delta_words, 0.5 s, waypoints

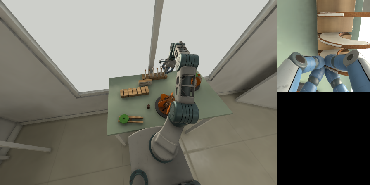R 282 624 738, -1 99 10, 59 -8 80, 7, tips 0 -10 158, 14 0 158, 0 15 157, -10 0 158. Base. Camera 724, 0 80 60, 100 0 0

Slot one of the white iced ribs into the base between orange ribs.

R right 11 up 50 near 44 ccw 11 close 7t500505497i492500497m500493497r507500496 B500500500
